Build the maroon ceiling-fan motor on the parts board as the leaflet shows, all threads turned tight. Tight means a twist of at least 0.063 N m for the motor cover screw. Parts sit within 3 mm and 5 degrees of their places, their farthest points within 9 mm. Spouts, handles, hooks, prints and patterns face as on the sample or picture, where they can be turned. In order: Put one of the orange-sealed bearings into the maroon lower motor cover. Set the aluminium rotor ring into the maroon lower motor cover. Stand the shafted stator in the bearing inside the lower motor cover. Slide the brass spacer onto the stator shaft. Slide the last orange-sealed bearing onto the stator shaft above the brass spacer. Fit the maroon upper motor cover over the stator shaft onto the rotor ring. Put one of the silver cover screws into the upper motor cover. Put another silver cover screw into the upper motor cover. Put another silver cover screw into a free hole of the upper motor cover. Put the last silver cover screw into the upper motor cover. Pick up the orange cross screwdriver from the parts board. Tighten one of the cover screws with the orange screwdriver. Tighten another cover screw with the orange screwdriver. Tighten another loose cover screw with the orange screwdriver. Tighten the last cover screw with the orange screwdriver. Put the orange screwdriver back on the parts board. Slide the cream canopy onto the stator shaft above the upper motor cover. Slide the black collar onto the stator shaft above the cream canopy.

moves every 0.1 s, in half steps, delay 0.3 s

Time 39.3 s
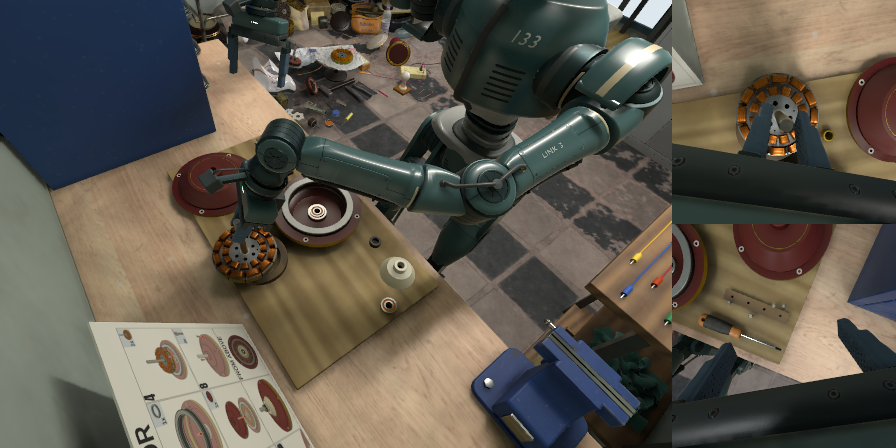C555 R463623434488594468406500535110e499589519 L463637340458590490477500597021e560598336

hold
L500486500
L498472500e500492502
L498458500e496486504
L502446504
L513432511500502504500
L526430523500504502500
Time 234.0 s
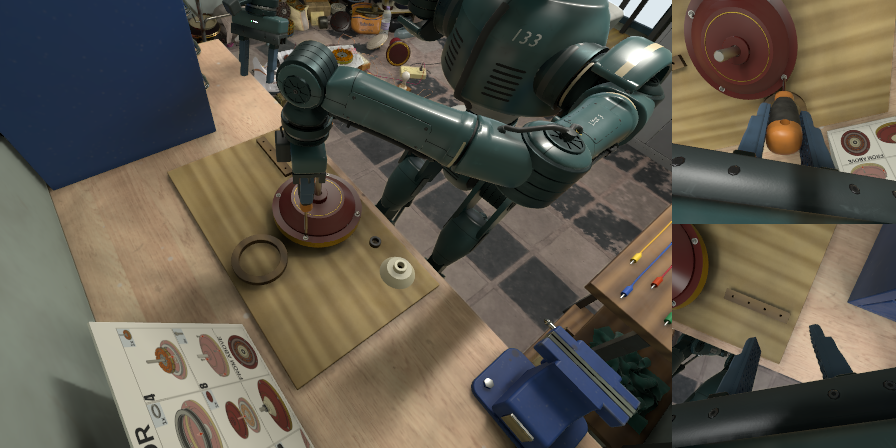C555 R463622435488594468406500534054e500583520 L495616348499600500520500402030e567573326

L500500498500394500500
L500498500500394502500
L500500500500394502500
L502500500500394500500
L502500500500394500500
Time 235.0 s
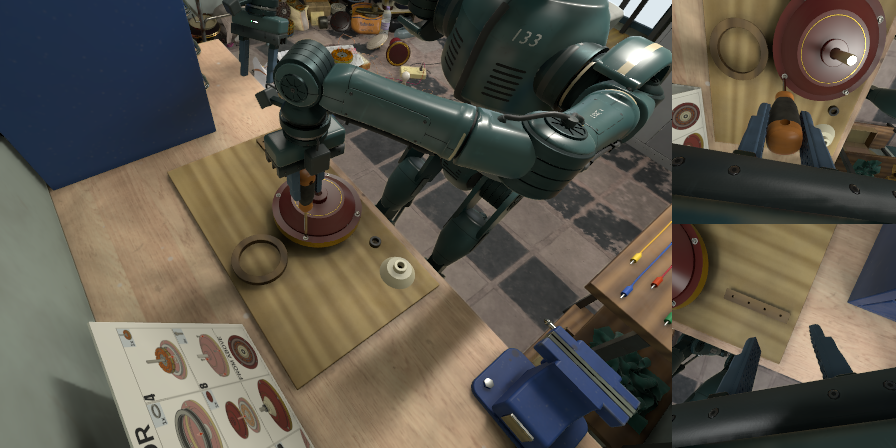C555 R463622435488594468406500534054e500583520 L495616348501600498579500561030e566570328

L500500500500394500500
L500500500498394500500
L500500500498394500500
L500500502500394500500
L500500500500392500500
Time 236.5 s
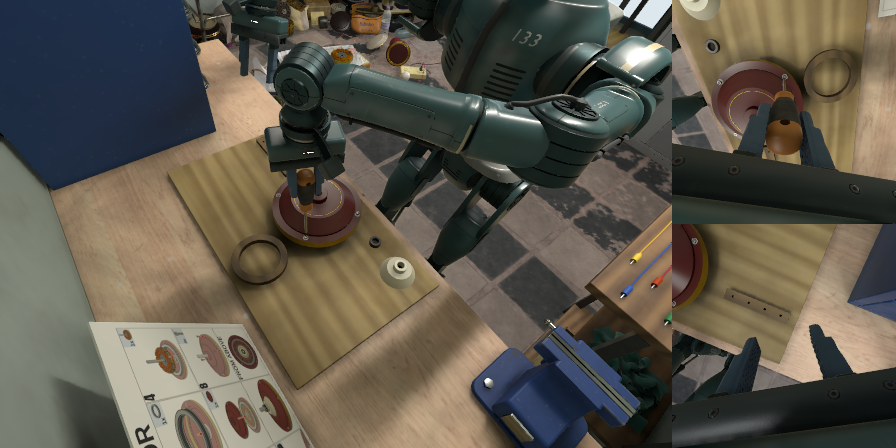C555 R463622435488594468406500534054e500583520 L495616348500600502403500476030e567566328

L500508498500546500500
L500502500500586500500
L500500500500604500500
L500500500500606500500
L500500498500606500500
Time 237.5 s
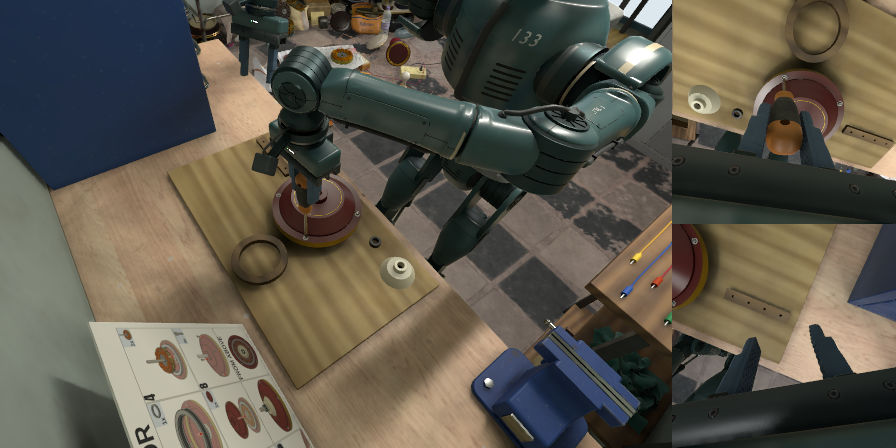C555 R463622435488594468406500534054e500583520 L495618348502600501440500580030e566569328

L500500498500606500500
L500500498500608500500
L500500498500608500500
L500500498500608500500
L500500498500608500500
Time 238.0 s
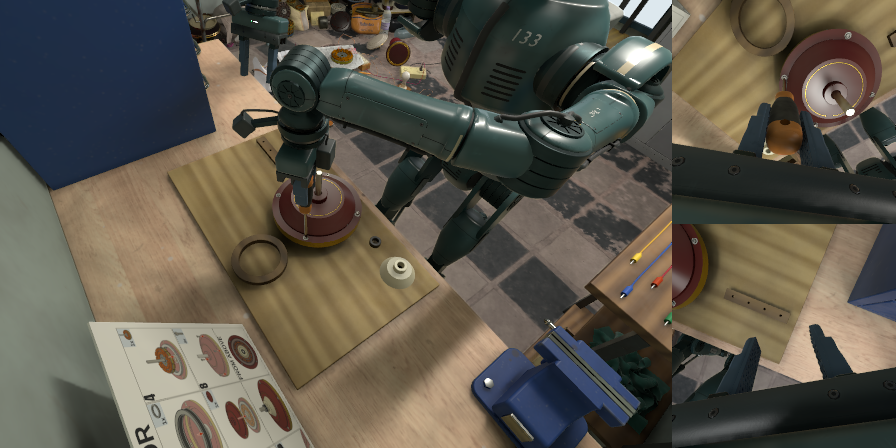C555 R463622435488594468406500534054e500583520 L495618348502600500537500593030e566570328

L500500498500606502500
L500500500498606502500
L498500500498608500500
L498500500498608500500
L498500498500606500500
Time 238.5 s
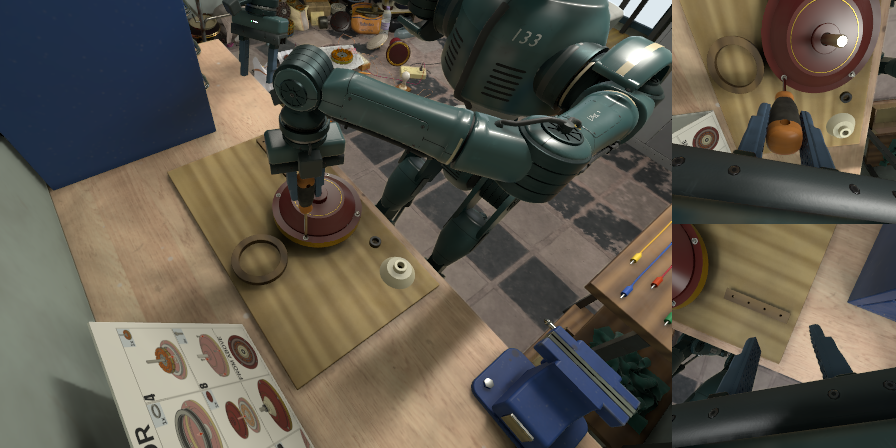C555 R463622435488594468406500534054e500583520 L495618348500600499599500516030e566572327

L500500498500608502500
L500500500500608502500
L498500500500608502500
L498500500500598500500
L498498500498560500500
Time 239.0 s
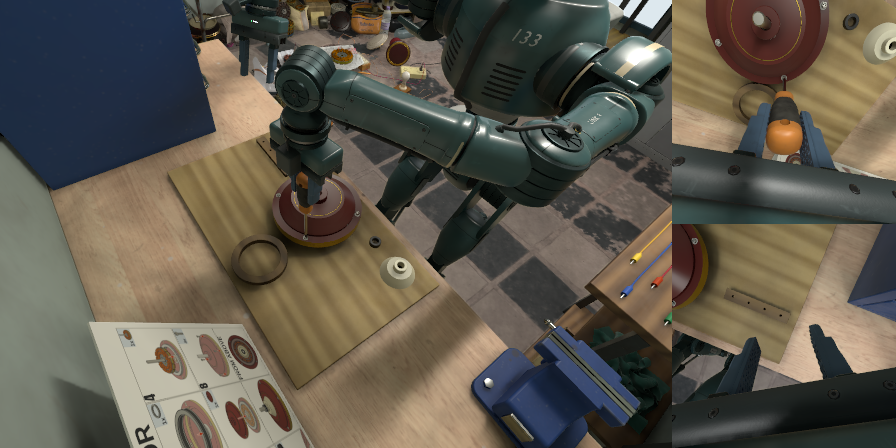C555 R463622435488594468406500534054e500583520 L495618348499600500565500424030e567573326

L500496500
L500494498500500502500
L500494498500496502500
L500496500500496500500
L500496502500490500500
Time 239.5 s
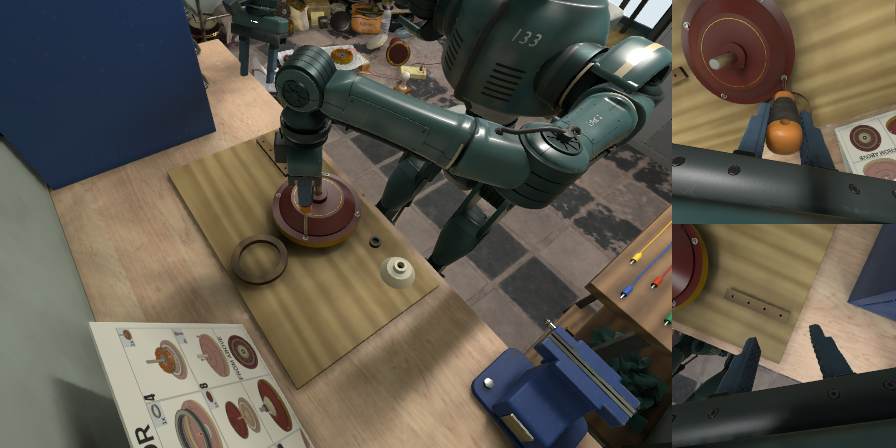C555 R463623435488594468406500534054e500583520 L495618348499600500502500400030e567573326

L500498502500456500500
L500498500500422500500
L500500500500408500500
L500500500498404500500
L502500500498404500500e498488504
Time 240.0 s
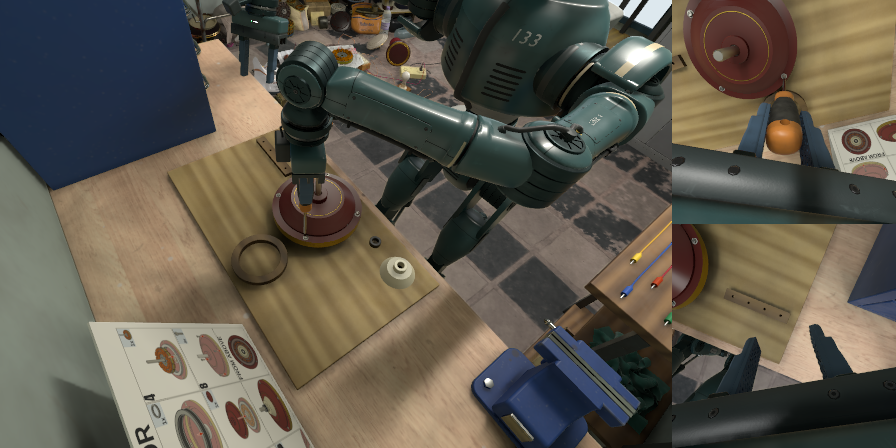C555 R463622435488594468406500534054e500583520 L494616348498600500519500402030e567573326

L502498500500404500500
L500498500500404500500
L500500500500404500500
L500500500500404500500
L500500500500404500500
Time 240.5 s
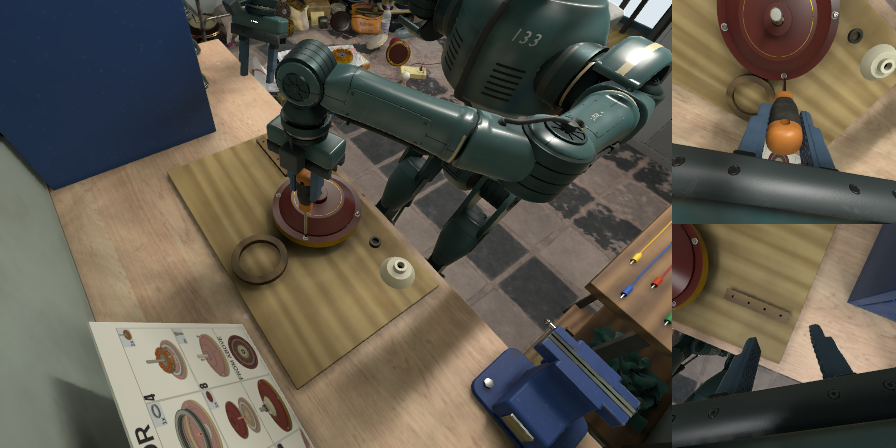C555 R463622435488594468406500534054e500583520 L495616348499600498589500454030e567571327

L500500500498404500500
L500500500498404500500
L502500500500404500500
L502498500500404500500
L500498500498404500500
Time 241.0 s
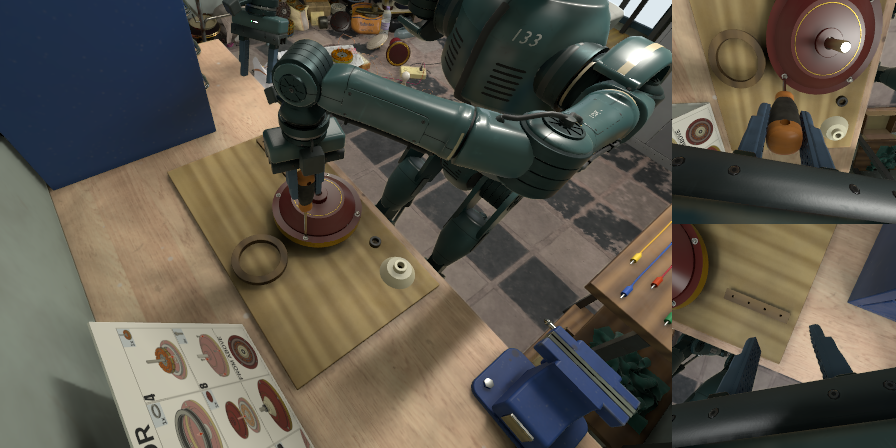C555 R463622435488594468406500534054e500583520 L495616348501600498590500543030e566570328

L500500500498404500500
L500500500498404500500
L500500500500410500500
L500500500500446502500
L500500500500482500500
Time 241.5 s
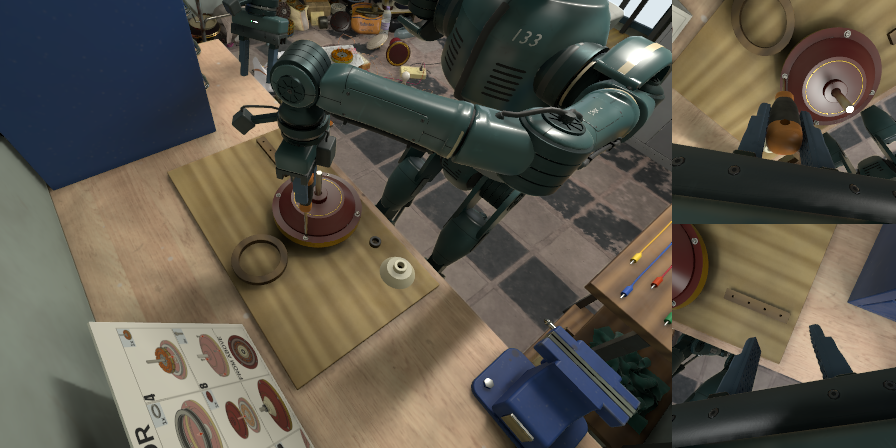C555 R463623435488594468406500534054e500583520 L495616348502600499520500598030e566569328

hold
L500500500500500500500
hold
L500500500
L500504502
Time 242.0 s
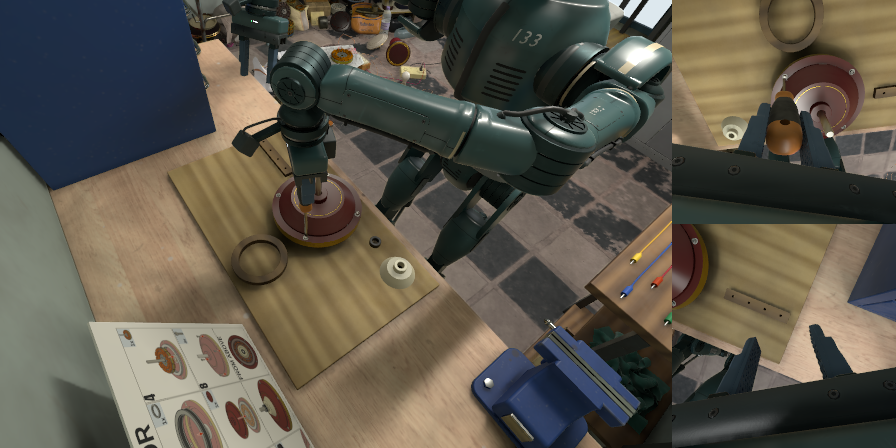C555 R463622435488594468406500534054e500583520 L495616348502600501477500597030e566569328

L498510502500506500500
L498508500500542500500
L500502500500578500500
L500500500500594502500
L500500500500596502500
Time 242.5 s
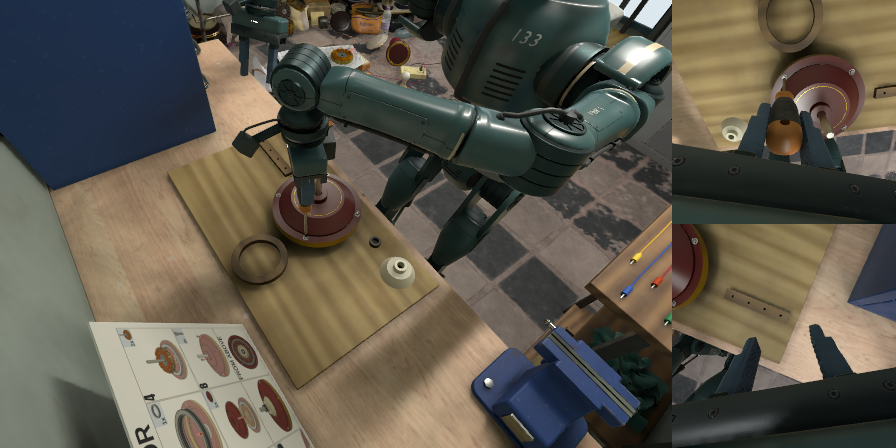C555 R463622435488594468406500534054e500583520 L495618348502600500479500598030e566570328

L498500498500596500500
L498500498500598500500
L498500498500598500500
L498500498500598502500
L498500498500596502500
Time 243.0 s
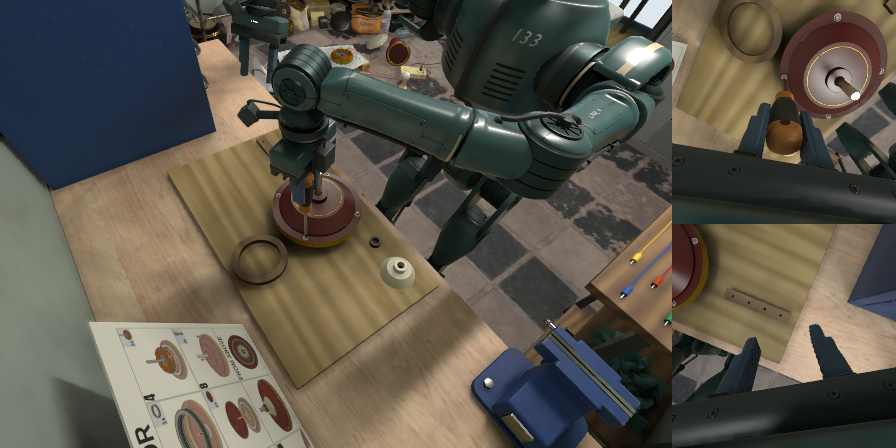C555 R463622435488594468406500534054e500583520 L495618348502600499559500581030e566571328

L498500498500596502500
L498500500500598502500
L498500500500598502500
L498500500500598502500
L498500500500592502500
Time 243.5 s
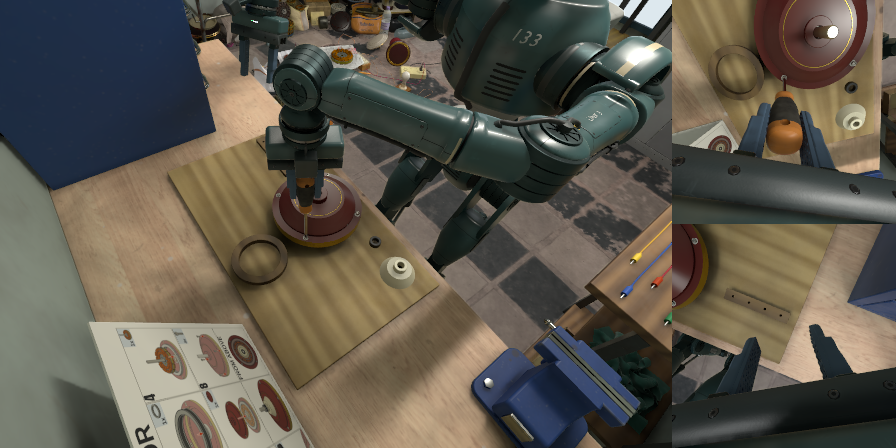C555 R463622435488594468406500534054e500583520 L495618348500600499600500501030e566572327

L498500500500570502500
L498500500500546502500
L498500500500534502500
L498500500500532502500
L498500500500532502500
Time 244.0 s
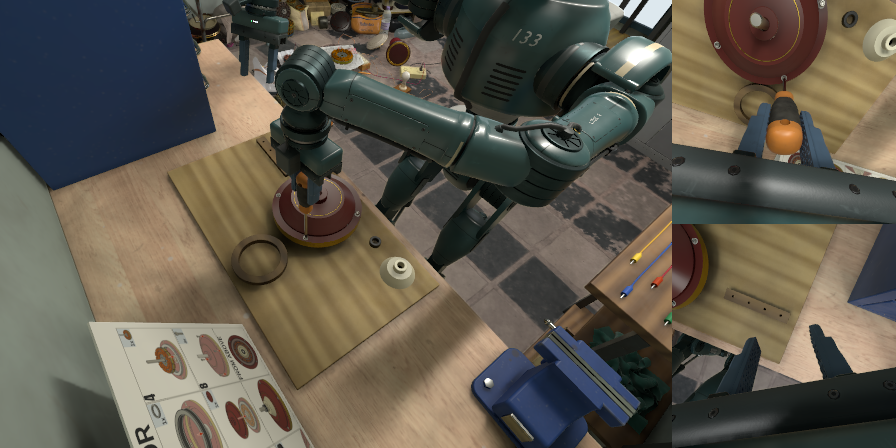C555 R463622435488594468406500534054e500583520 L495618348499600499566500425030e566573327

L498500500500532502500
L498500500500530502500
L498500500500530502500
L498500500500532502500
L498500500500532502500
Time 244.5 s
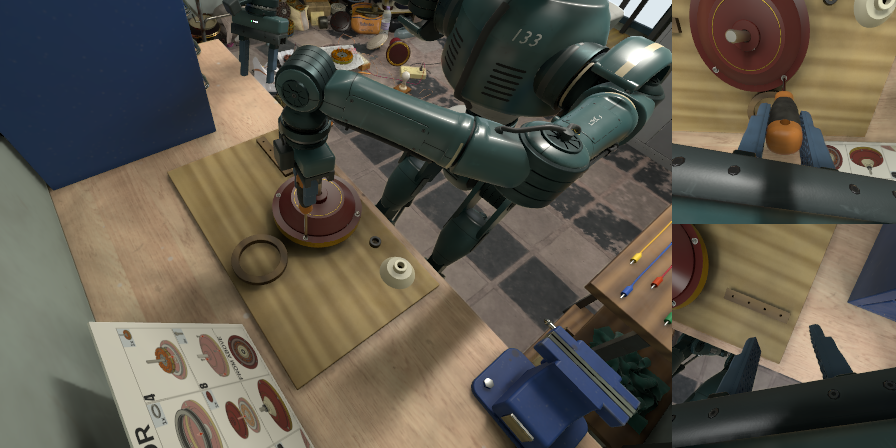C555 R463622435488594468406500534054e500583520 L495618348499600500539500408030e566573326

L498500500500532502500
L498500500500530502500
L498498500
L498496500
L498494500500498502500
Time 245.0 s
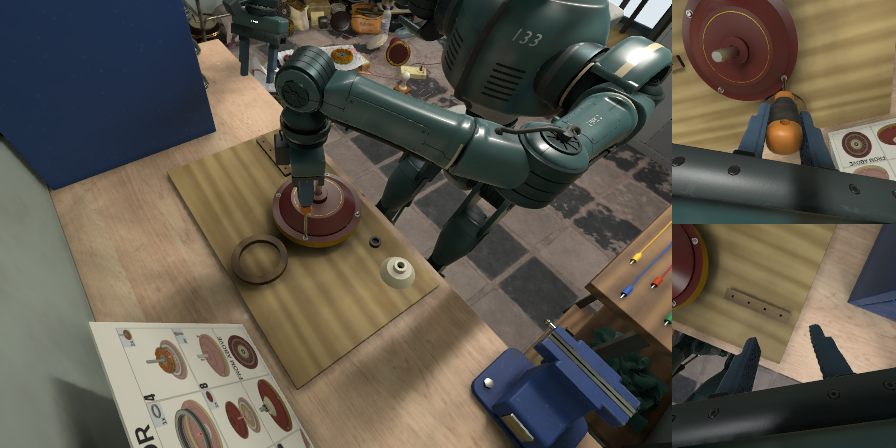C555 R463622435488594468406500534054e500583520 L494618348499600500509500400030e566574326

L498494500500496502500
L500496500500496502500
L502496500500490500500
L502496500500458500500
L500498500500426500500
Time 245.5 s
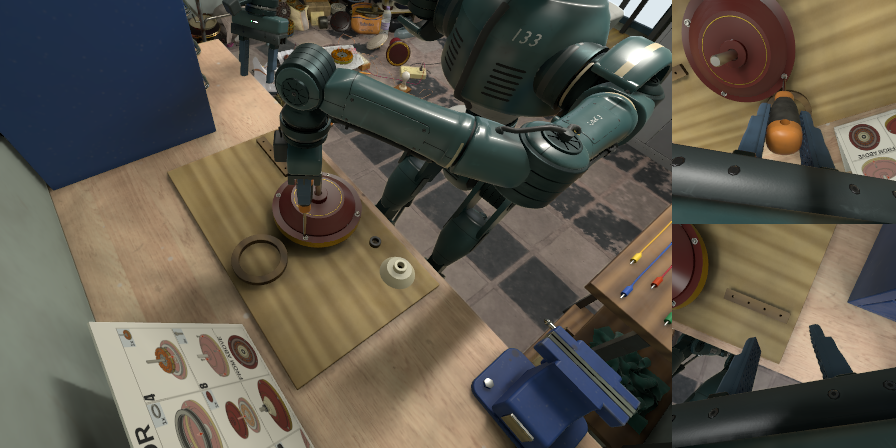C555 R463622435488594468406500534054e500583520 L494617348498600500504500400030e566573326

L500500500500412500500e500490502
L500500500500410500500
L500500500500410500500
L500500500500414500500
L500500500500434500500
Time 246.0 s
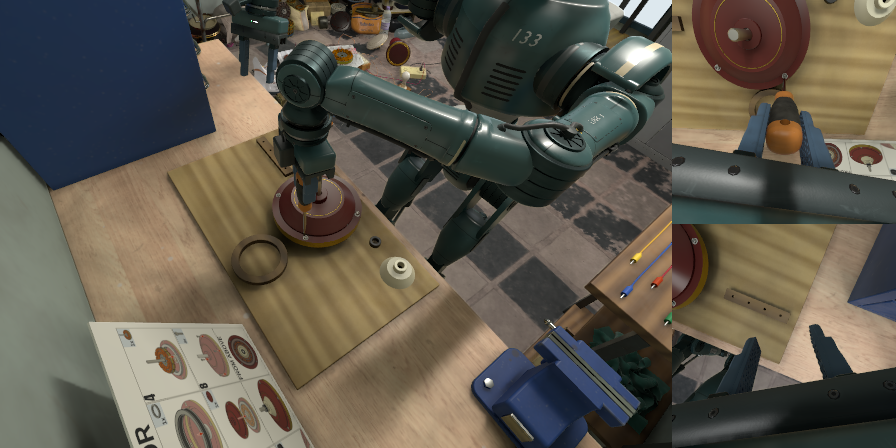C555 R463623435488594468406500534054e500583520 L494616348498600499550500413030e567572326

L500498500500456500500
L500498500500468500500
L500500500500470500500
L500500500500470500500
L500500500500466500500
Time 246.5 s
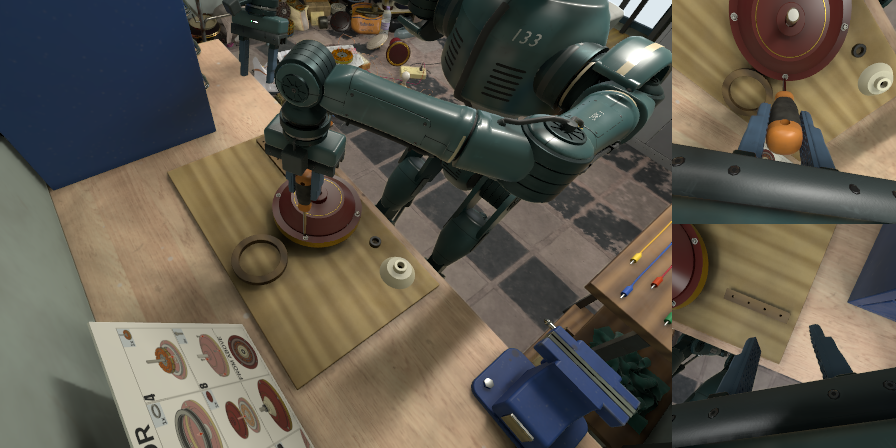C555 R463622435488594468406500534054e500583520 L494616348499600498593500465030e566571327

L500500500498446500500
L502500500498428500500
L502500500500450500500
L500500500500482500500
hold
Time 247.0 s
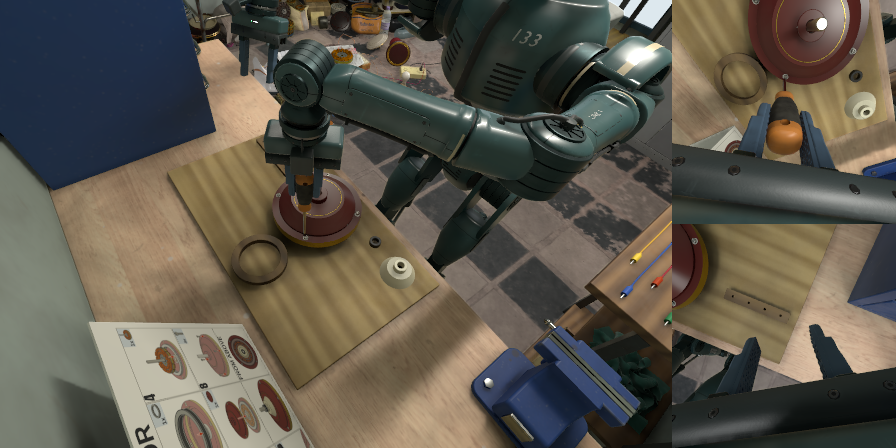C555 R463622435488594468406500534054e500583520 L494616348500600498600500501030e566571327

hold
L502502500
L504504500
L502508500
L500508502500506500500
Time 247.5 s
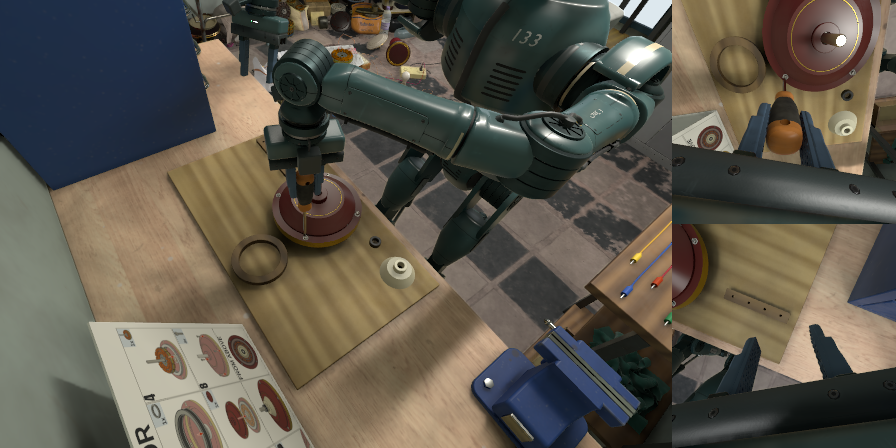C555 R463622435488594468406500534054e500583520 L494616348500600498597500524030e566570328

L500504500500540500500
L500502500500578500500
L500502500502592500500
L498502500500594500500
L498502500500596500500
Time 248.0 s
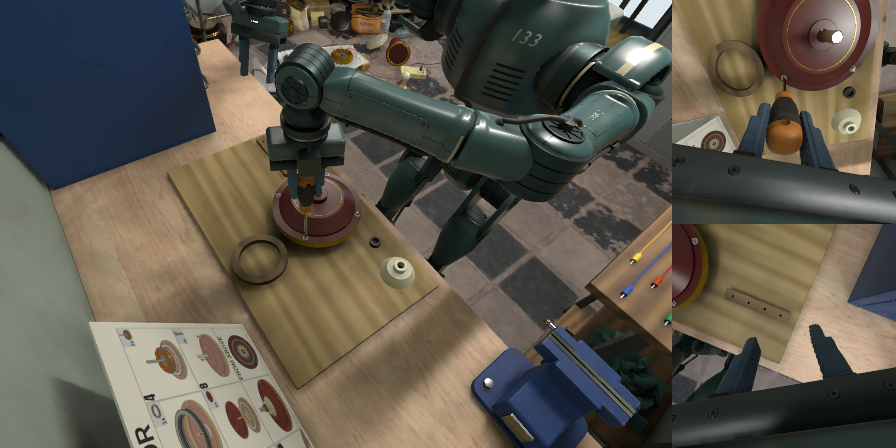C555 R463622435488594468406500534054e500583520 L495618348500600498599500511030e566571327

L498502500500596500500
L500502500500594500500
L500502500500590500500
L500502500502568500500
L498502500502544500500
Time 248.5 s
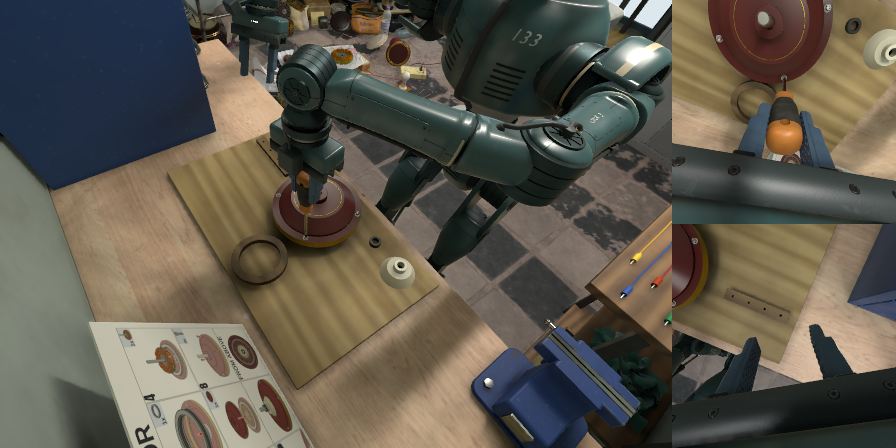C555 R463622435488594468406500534054e500583520 L495618348499600498570500428030e567572326

L498502500500534500500
L500502502500532500500
L500502500500530500500
L500500500500528500500
L500496500500512500500
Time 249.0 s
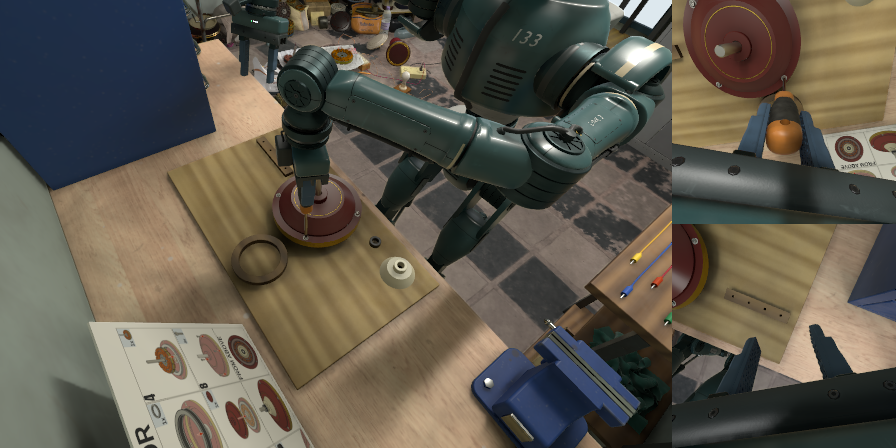C555 R463622435488594468406500534054e500583520 L495618348498600499518500402030e567573326

L500490500500492500500
L500490500500456500500
L500496500500424500500
L500500500500412500500
L500500500500410500500
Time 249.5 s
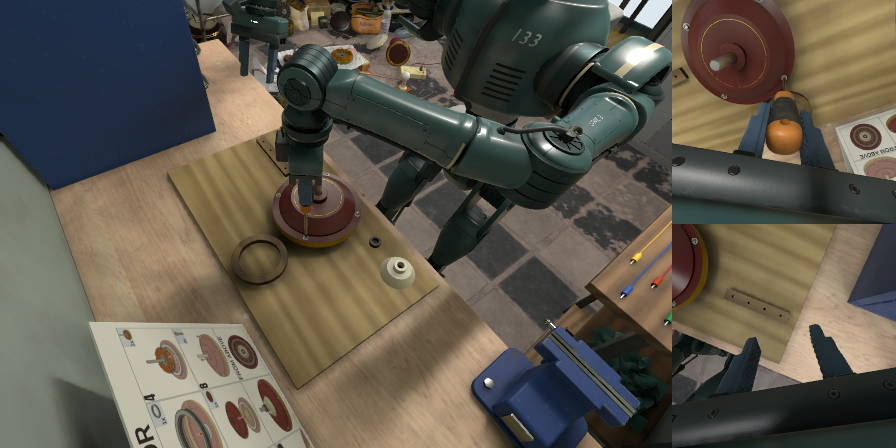C555 R463623435488594468406500534054e500583520 L495617348498600500503500400030e567573326

L500498500500408500500
L500498500498408500500
L500500500498408500500e500488504
L500500500500408500500
L500498500500410502500
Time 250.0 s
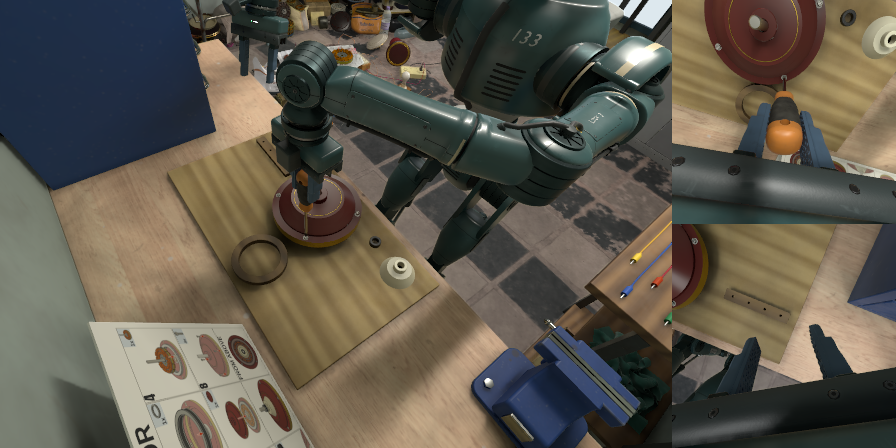C555 R463622435488594468406500534054e500583520 L495617348499600499575500433030e567572327

L500500500500416500500
L500500500500448500500
L500500500500482500500
hold
hold
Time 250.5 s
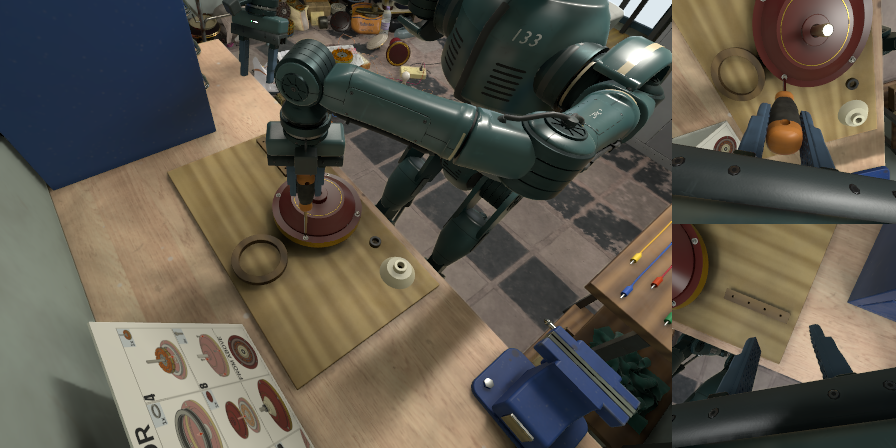C555 R463622435488594468406500534054e500583520 L495617348500600498599500513030e566570327

L500506500
L500512500500506500500
L500508498500540500500
L500502500500576500500
L500502500500590500500
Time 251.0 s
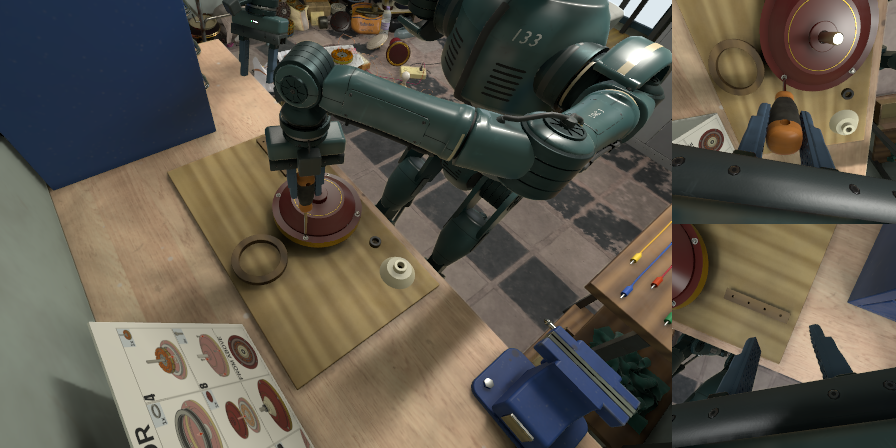C555 R463622435488594468406500534054e500583520 L495618348500600498598500520030e566570327

L500502500500592500500
L500502498500594500500
L500502500500594500500
L498502500500592500500
L500500500500500500500
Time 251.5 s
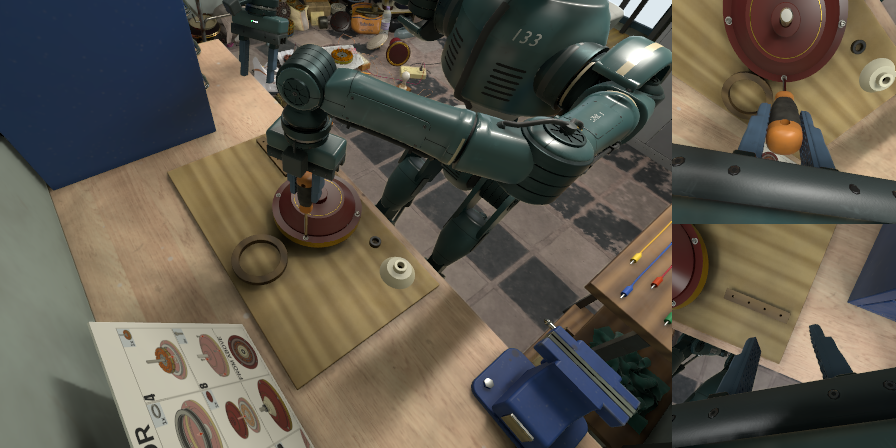C555 R463622435488594468406500534054e500583520 L495618348499600498586500449030e567572327

hold
hold
hold
hold
L500500500500502500500
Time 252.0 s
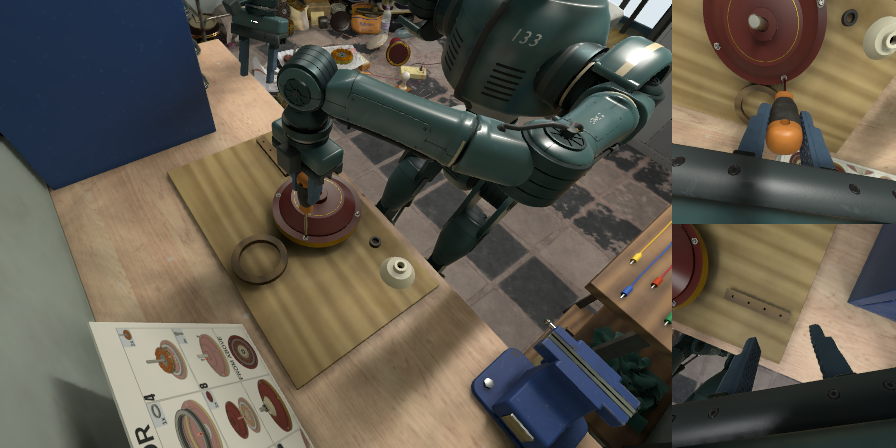C555 R463622435488594468406500534054e500583520 L495618348499600499569500428030e567572326

L500502500500512500500
L500502500500524500500
L500502500500526500500
L500504500500522500500
L500504500500520500500
L500504500500520500500
L498504500500514500500
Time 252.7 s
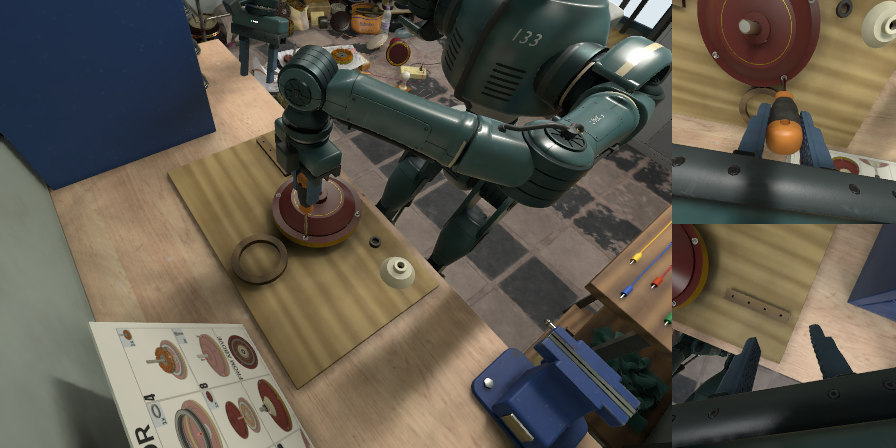C555 R463622435488594468406500534054e500583520 L495618348498600499558500418030e567572326

hold
hold
hold
L500494500500496500500
L500486500500486500500
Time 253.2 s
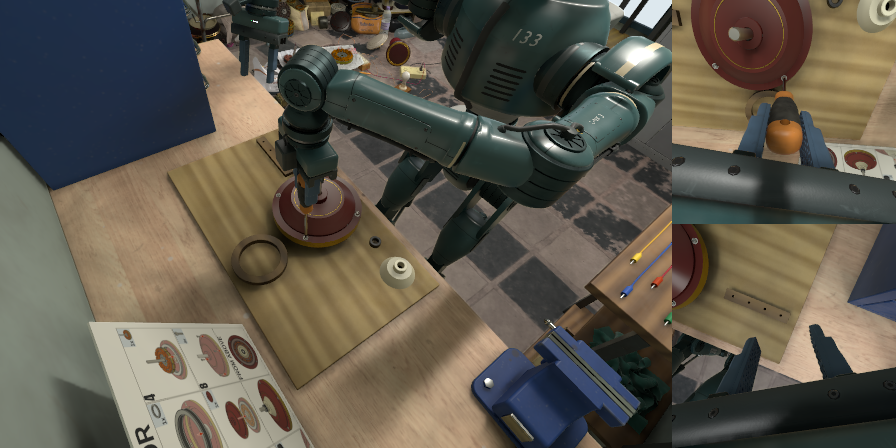C555 R463622435488594468406500534054e500583520 L495618348498600499547500412030e567573326

L502482498500450500500
L508486501500412500500
L514488499500396500500
L518488500500394500500
L524490500500394500500
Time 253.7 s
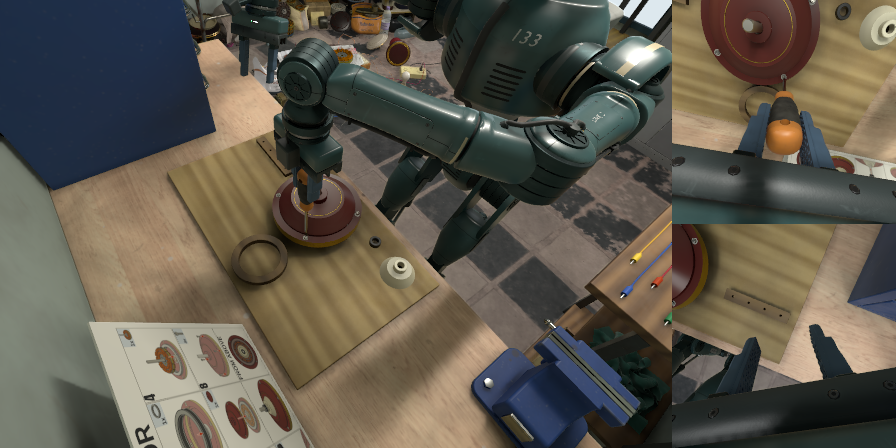C555 R463622435488594468406500534054e500583520 L495615348499600499569500428030e567571326

L530492505498394500500
L531492507500394500500
L533492509500394500500
L535494511500394498500e521480486
L535496515500394498500e521484486
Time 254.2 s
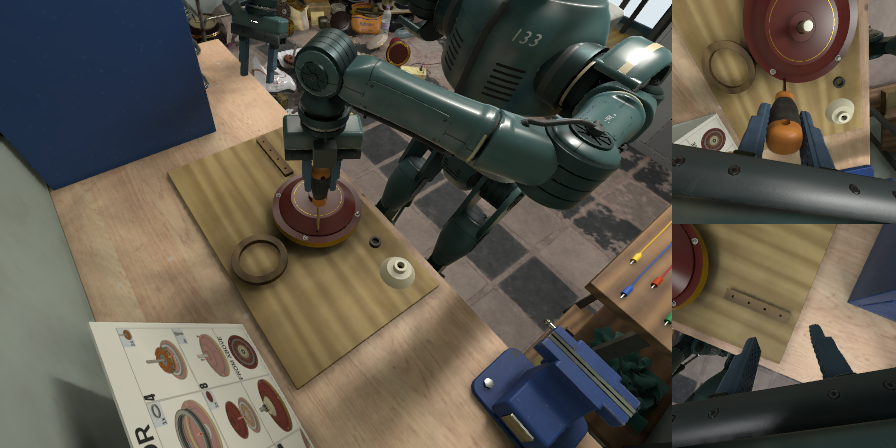C555 R463622435488594468406500534054e500583520 L502613349500600498598501520030e571569323

L534496519500392500500e519490486
L534498519500392500500e519486488
L532498521500394498500
L530500525500394498500
L528504527498394500500
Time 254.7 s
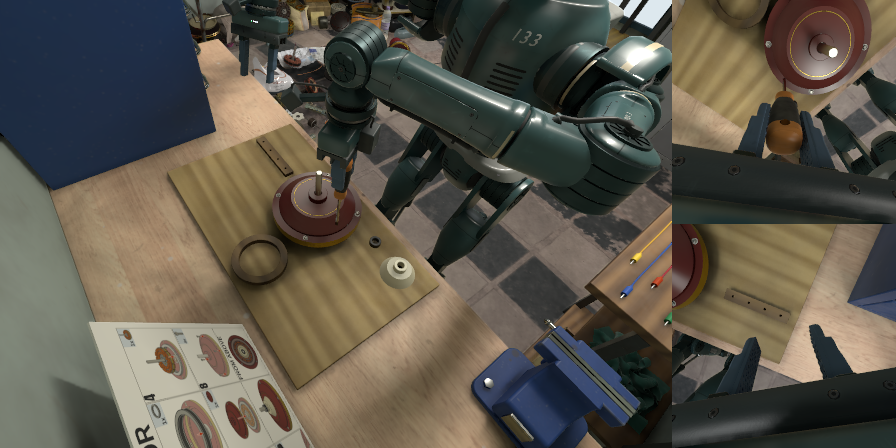C555 R463622435488594468406500534054e500583520 L511612353501600500534500594030e576565319

L524504526498394500500
L522504524500394500500
L518504524500392500500
L514506521500392500500e506478505
L510508519500394498500e505476507
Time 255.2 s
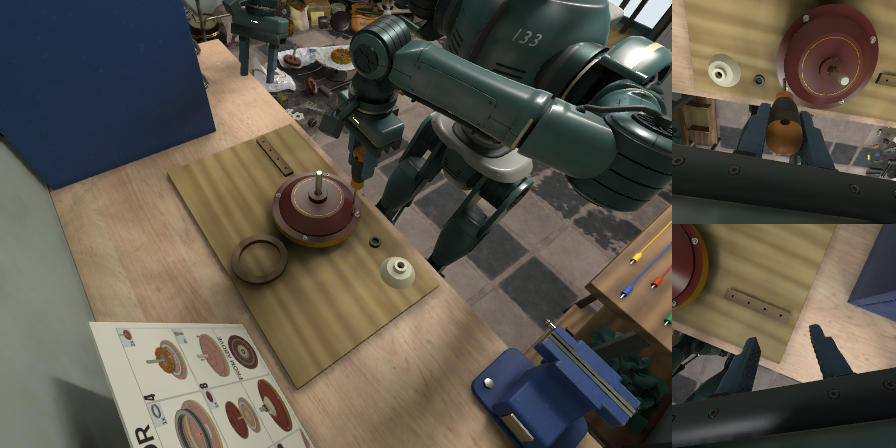C555 R463622435488594468406500534054e500583520 L519612360501600501438500578030e580561317

L507508515500394498500
L503508508500400500500
L502506504500426500500
L500504500500458500500
L498502500500482500500
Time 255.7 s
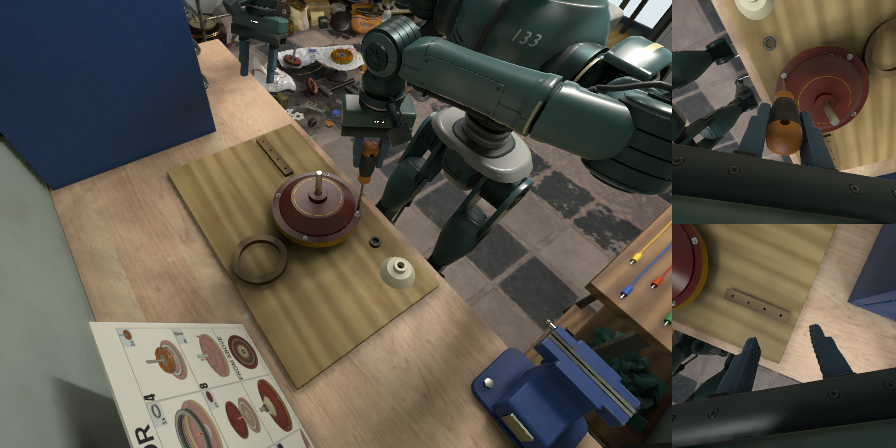C555 R463623435488594468406500534054e500583520 L522615365500600502401500488030e582556318

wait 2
L500500500500500500500
hold
L502504498
L502508496
L502510498
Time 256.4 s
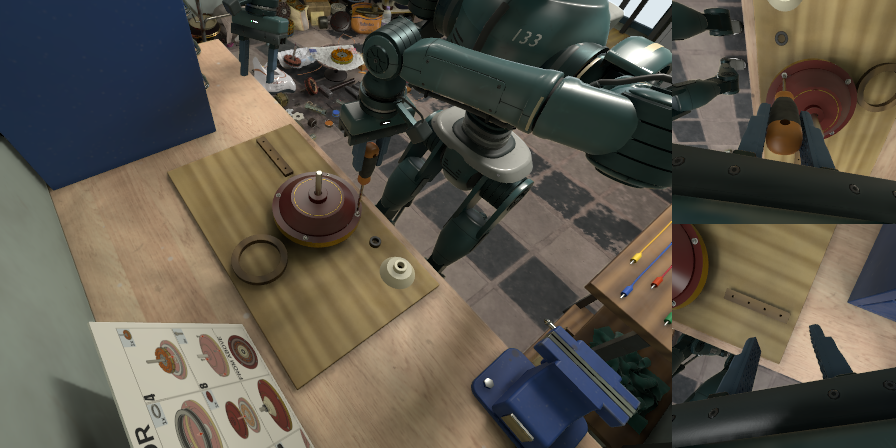C555 R463622435488594468406500534054e500583520 L522615365499600502408500460030e582554319

L502508500500506500500
L500504500500542500500
L500504500500582500500
L500504500500600500500
L500504500500604500500
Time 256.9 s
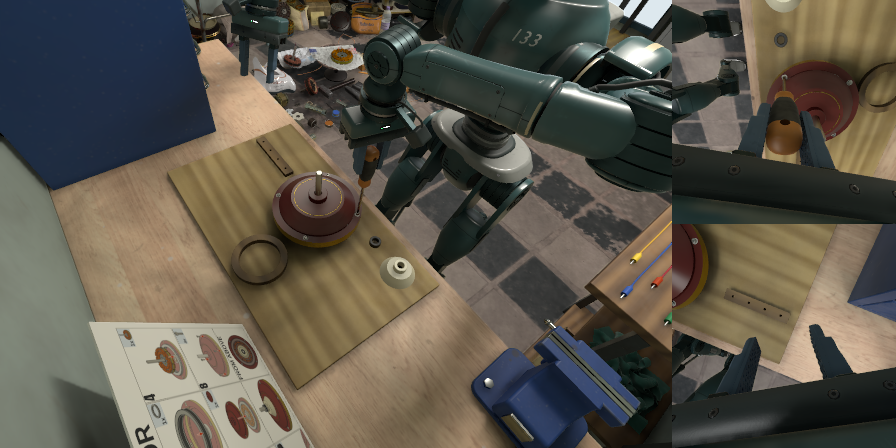C555 R463622435488594468406500534054e500583520 L522617365499600502406500466030e582555318

L500504498500604500500
L500502498500602500500
L500502498500602500500
L500502498500602500500e496510500
L500502498500602500500
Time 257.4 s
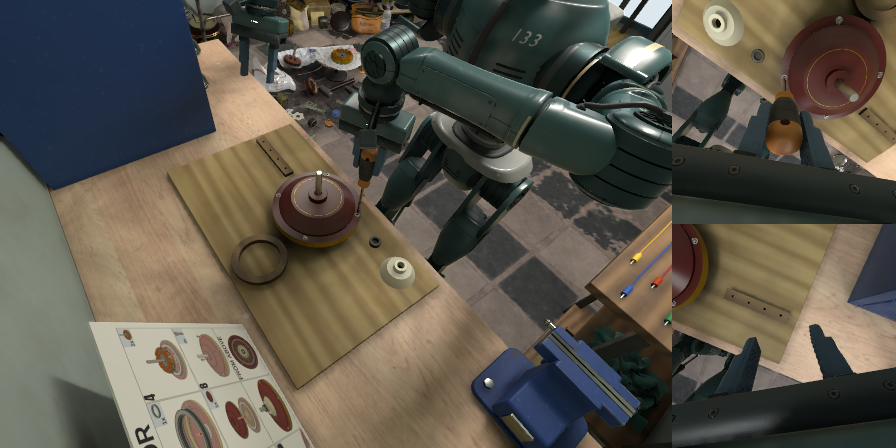C555 R463622435488594468406500534054e500583520 L522617365501600501418500557030e581560317

L500502500500602500500
L500502500500602500500
L500502498500602500500
L500502498500602500500
L500502498498602500500
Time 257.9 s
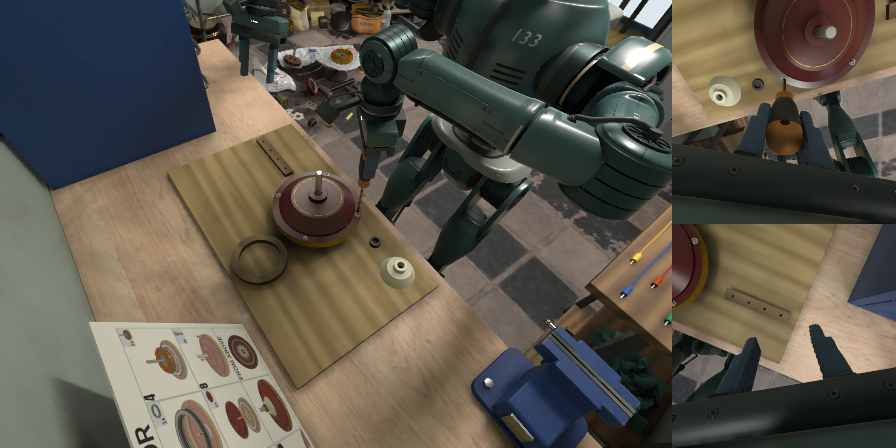C555 R463622435488594468406500534054e500583520 L522617365501600500501500600030e580564316

L500502498498602500500
L500502498500602500500e500506498
L500502498500602500500
L500502498498602500500
L500502498498602500500
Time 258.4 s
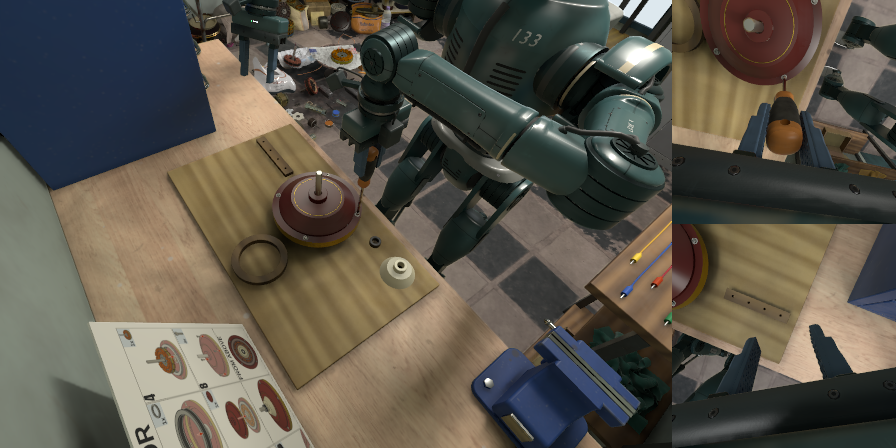C555 R463622435488594468406500534054e500583520 L522617365501600499584500555030e579568316

L500502498498602500500
L500502498498602500500
L500502498498602500500
L498502498498602500500
L498502498500602500500
